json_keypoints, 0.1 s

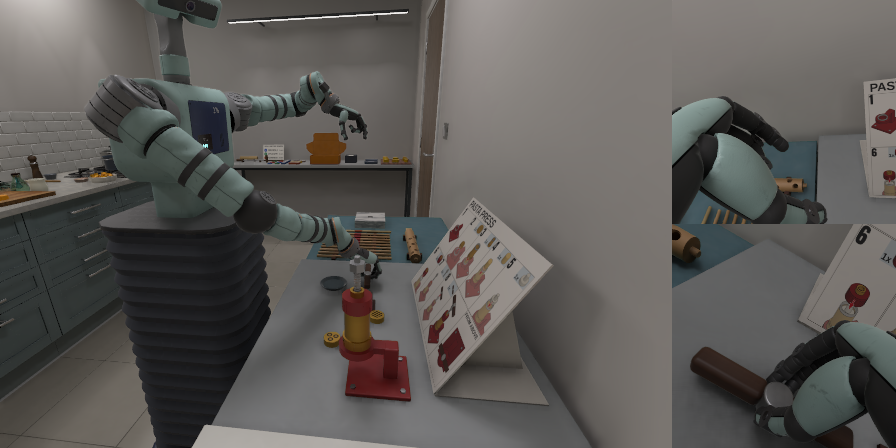R 486 93 28, 2 34 -94, 100 -6 0, 17, tips 12 23 104, 18 52 106, 3 53 105. L 438 202 441, 24 -43 -87, -87 -50 0, 34, tips 13 -7 105, 13 -71 105, 5 -36 62. Base. Camera 509 -828 499, -12 94 -32, 99 13 -2
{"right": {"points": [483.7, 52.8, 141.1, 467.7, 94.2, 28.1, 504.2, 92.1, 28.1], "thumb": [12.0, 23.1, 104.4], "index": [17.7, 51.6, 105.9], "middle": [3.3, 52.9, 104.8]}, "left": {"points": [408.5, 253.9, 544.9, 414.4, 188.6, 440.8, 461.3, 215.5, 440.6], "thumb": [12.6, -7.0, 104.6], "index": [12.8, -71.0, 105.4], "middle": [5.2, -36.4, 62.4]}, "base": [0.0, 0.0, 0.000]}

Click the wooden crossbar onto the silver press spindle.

{"right": {"points": [484.0, 49.7, 177.4, 475.3, 90.6, 64.4, 497.1, 89.4, 64.4], "thumb": [13.5, 36.2, 100.6], "index": [17.8, 42.8, 103.4], "middle": [3.5, 49.7, 103.5]}, "left": {"points": [408.4, 253.6, 544.9, 414.3, 188.3, 440.8, 461.2, 215.3, 440.6], "thumb": [12.7, -7.1, 104.6], "index": [12.8, -71.2, 105.4], "middle": [5.2, -36.2, 61.8]}, "base": [0.0, -0.1, 0.000]}
